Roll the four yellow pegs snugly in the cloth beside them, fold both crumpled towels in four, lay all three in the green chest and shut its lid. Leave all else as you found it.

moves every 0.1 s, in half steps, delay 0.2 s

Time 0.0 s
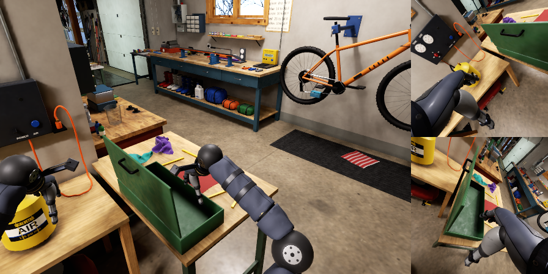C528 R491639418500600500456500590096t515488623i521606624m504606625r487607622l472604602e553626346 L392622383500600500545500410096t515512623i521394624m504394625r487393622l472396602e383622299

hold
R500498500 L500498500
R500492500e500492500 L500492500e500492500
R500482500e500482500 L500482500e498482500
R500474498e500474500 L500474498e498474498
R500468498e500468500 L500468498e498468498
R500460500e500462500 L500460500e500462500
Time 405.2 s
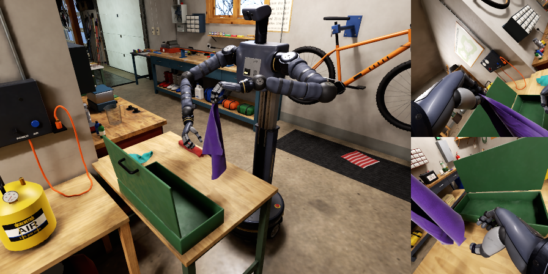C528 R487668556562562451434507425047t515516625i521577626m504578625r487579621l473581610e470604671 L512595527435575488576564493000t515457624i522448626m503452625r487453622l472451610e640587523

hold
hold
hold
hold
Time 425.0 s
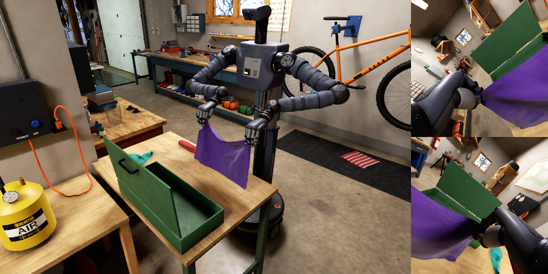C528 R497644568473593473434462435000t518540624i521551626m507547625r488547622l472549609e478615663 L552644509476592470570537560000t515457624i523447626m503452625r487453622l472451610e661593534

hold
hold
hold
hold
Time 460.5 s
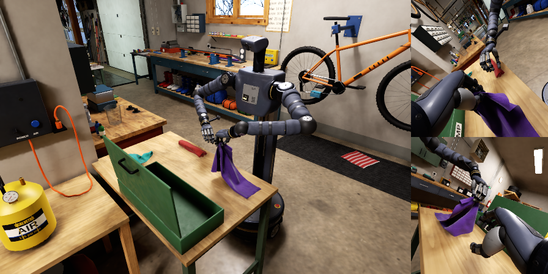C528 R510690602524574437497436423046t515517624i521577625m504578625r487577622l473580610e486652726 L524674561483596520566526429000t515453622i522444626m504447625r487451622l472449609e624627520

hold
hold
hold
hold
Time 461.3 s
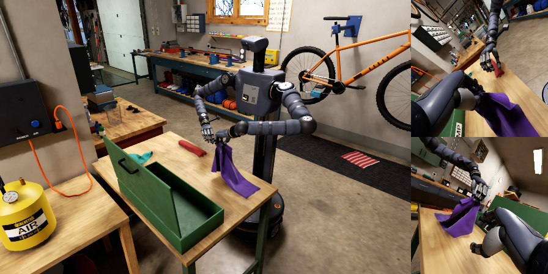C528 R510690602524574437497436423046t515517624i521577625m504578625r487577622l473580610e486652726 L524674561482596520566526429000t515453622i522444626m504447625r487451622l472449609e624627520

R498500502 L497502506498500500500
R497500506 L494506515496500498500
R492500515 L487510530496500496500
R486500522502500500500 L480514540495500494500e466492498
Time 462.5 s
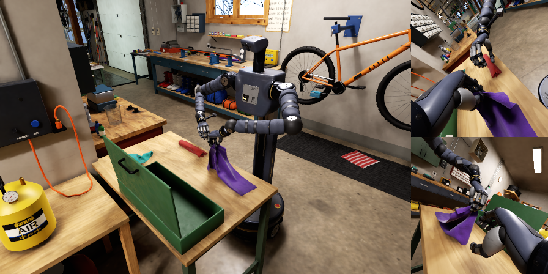C528 R503690612524575438497437422046t515517624i521577625m504578626r487577622l473580610e492648737 L514685577491599509568512427000t515452621i522444626m504447625r487451622l472449609e603628522

R481496524 L477550515493500493500
R481496524502500500500 L477552513491500493500
R479496524 L477554513491500495500
R478494523 L477552513491500495500
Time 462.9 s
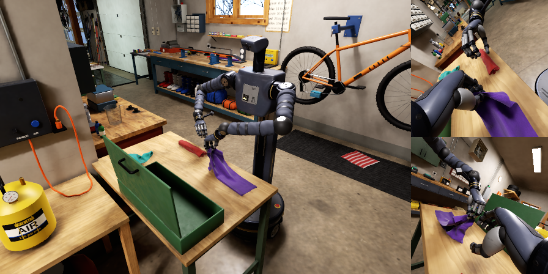C528 R498689619524575439497438422046t515517624i521577625m504578626r487577622l473580610e494644741 L508697581498600502568503427000t515452621i522444626m504447625r487451622l472449609e593630526

R478494523502500500500e507486513 L479552510493500493500
R478494523 L479550510493500493500
R480494522504500500500 L481548508493500495500
R484494520506500499500 L483544506494500497500
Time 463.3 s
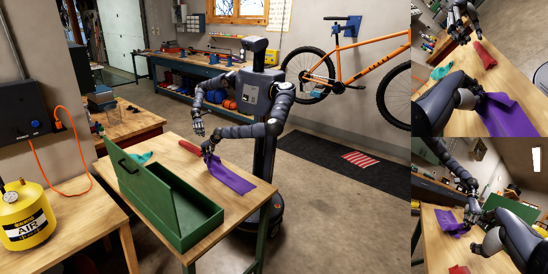C528 R493687624524576440497439421046t515517624i521577625m504578626r487577622l473580610e496641744 L504709583503600497568496427000t515452621i522444626m504447625r487451622l472449609e584635531

R487496513 L488532503496500496500
R493496507502500502500 L494518503
L498508500498500500500
R500498500
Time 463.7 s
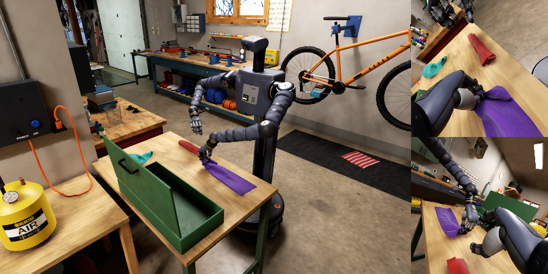C528 R490687627523578442497441419046t515517624i521577625m504578625r487577622l473580610e495636746 L501716584506600494568491427000t515452621i522444626m504447625r487451622l472449609e580638535

hold
hold
L496510504t503482491i498517493m501505497r500499500l500499500
L495520509t502497498i498506497m501498499r500492500l499493501e489506509
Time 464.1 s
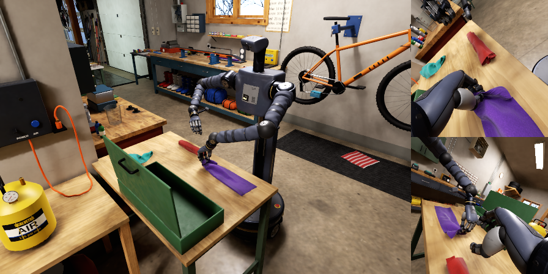C528 R490686627523578442497441419046t515517624i521577625m504578625r487578622l473580610e495636746 L501717584506600493568491427000t515452621i522444626m504447625r487451622l472449609e579639535

L497518506t500514502i498495499m500490500r500488500l499486501
Lt499520503i498491499m500488500r500484501l500484500
Lt500521503i499490500m500489501r500489500
L500498500t500511502i500494501m500495501l501495499
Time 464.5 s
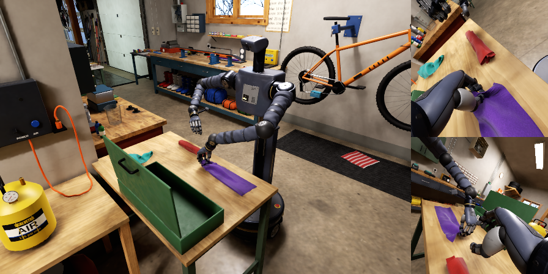C528 R490686627523578442497441419046t515517624i521577625m504578626r487578622l473580610e495636746 L500720585506600493568491427009t515463623i521440625m504439625r487439622l471437610e578640536

Lt500503500
hold
Lt500499500m500501500
hold
L500498500t500501501i500499500m500499500r500499500l500499500
L500490502t500501500
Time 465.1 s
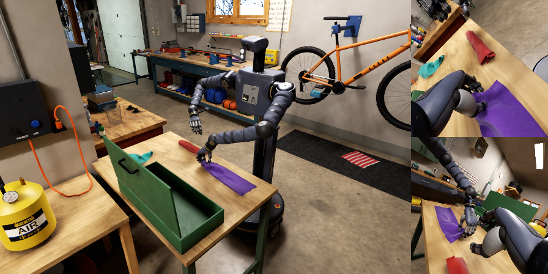C528 R490686627523578442497441419046t515517624i521577625m504578626r487578622l473580610e495636746 L500719585506600493568491427024t515473624i521434626m504434625r487433622l472432609e578640536

L500478502502500502500t500503500i500497500m500496500r500497500l500496500
L500460500504500502500t500504500i500496500m500496500r500496500l500495500
L500448500504500502500t500503500i500498500m500498500r500497500l500497500
L505452493504500504500t500506500i500495500m500495500r500494500l500495500
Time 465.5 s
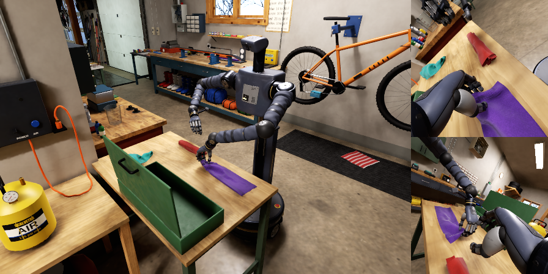C528 R490686627523578442497441419046t515517624i521577625m504578625r487578622l473580610e495636746 L500713585505600495568493427031t515476625i521430626m504430626r487430622l472427609e579638535

L515462486504500504500t500503500i500498500m500498500r500498500l500498500
L533472466504500504500t500507500i500493500m500493500r500494500l500494500
L545478451504500504500t500502500i500498500m500498500r500498500l500498500e561482465
L554486444504500504500t500507500i500493500m500493500r500493500l500494500
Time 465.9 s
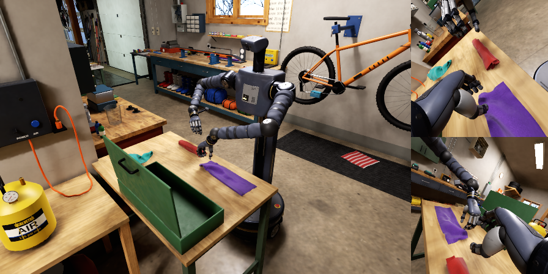C528 R490686627523578442497441419046t515517624i521577625m504578626r487578622l473580610e495636746 L505705580502600498568497427042t515481625i521425626m504425626r487425622l472422609e585634530

L554492444504500504500t500502500i500498500m500498500r500498500l500498500
L552498446504500502500t501506500i500494500m500494500r500494500l500495500
L547502449502500502500t501502500i500498500m500498500r500498500l500498500
L545506451502500502500t500506500i500495500m500495500r500495500l500495500
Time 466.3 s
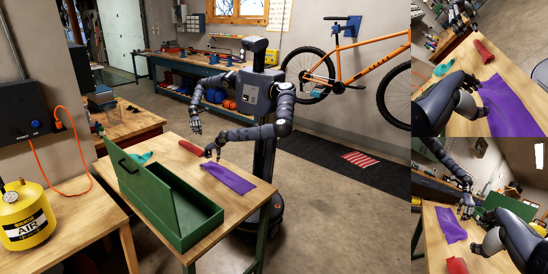C528 R490686627523578442497441419046t515517624i521577625m504578625r487578622l473580610e495636746 L516704568499600501568501427051t515486625i521420626m504420626r487419622l472418609e600633524

L545510451t500503500m500497500r500497500
L543512453502500500500t500505500i500495500m500495500r500495500l501498500e549496493
L540514459502500502500l500497500
L529512471
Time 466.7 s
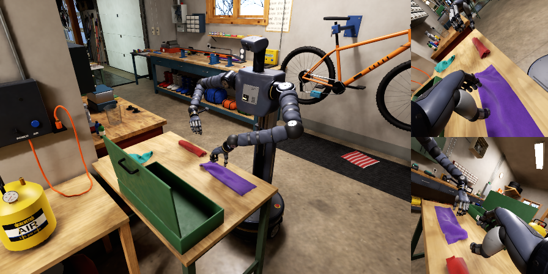C528 R490686627523578442497441419046t515517624i521577625m504578625r487578622l473580610e495636746 L525706558498600502568503427061t515491625i521415626m504415626r487415622l473414609e612633522

L518510482
L507504491l500499500
hold
hold
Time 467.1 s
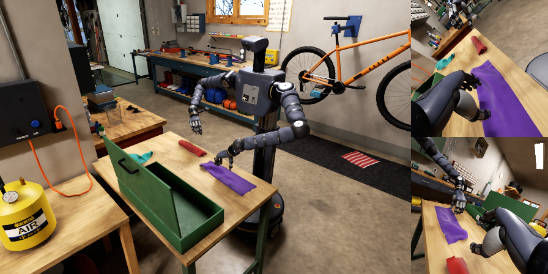C528 R490686627523578442497441419046t515517624i521577625m504578625r487578622l473580610e495636746 L529708555497600503568504427063t515492625i521414626m504414626r487413622l472411609e617634522

L500518502t500499500i500498500m500501500r500501500l500502500
L501538506502502500500t500492500i500502500m500503500r500503500l500504500
L501546508t500497500
L501544506500502502500t500497500m500504500r500504500l500503500
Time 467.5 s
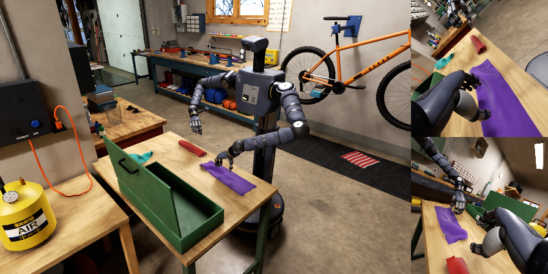C528 R490686627523578442497441419046t515517624i521577625m504578625r487578622l473580610e495636746 L529713556498600504568504426059t515489625i521414626m504416626r487415622l473414609e617636523

L501544506500502502500i500503500
L501542506500502502500
L500526504i500499500
Lt500494499i500501499m500503499r500505500l500505500
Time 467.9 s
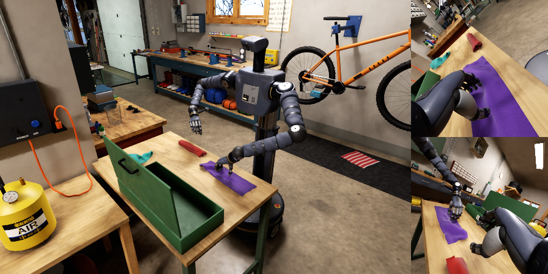C528 R490686627523578442497441419046t515517624i521577625m504578626r487578622l473580610e495636746 L529721557497600504567505426055t515488625i521417626m504419626r487418622l473416609e615642525

Lt500500499m500500499r500500499l500500499
Lt500497500i500503500m500502500r500505500l500505500
Lt500493500i500505500m500504500r500505500l500505500
Lt500495500i500504500m500503500
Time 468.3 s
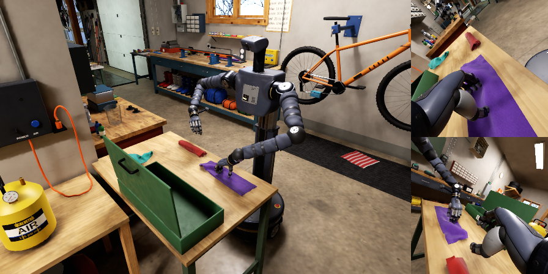C528 R490686627523578442497441419046t515517624i521577625m504578625r487578622l473580610e495636746 L529722557497600504566505425050t515485624i521419625m504420625r487422622l473420609e615642525

L500502500m500503500r500504500l500504500
L500506500i500502500m500503500r500504500l500504500
L500508500i500501500
L500510500
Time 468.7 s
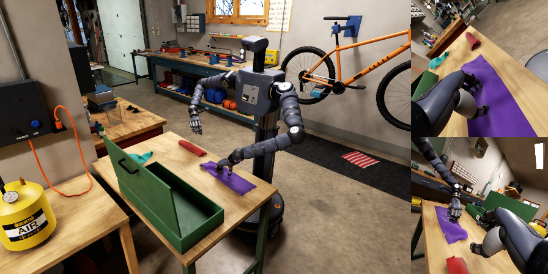C528 R490686627523578442497441419046t515517624i521577625m504578625r487578622l473580610e495636746 L529723557497600504566505425042t515480624i521423625m504424625r487427622l473425609e615643525

L500510500i500501500m500501500r500502500l500501500
L500510500l500501500
L500512500
Ll500501500
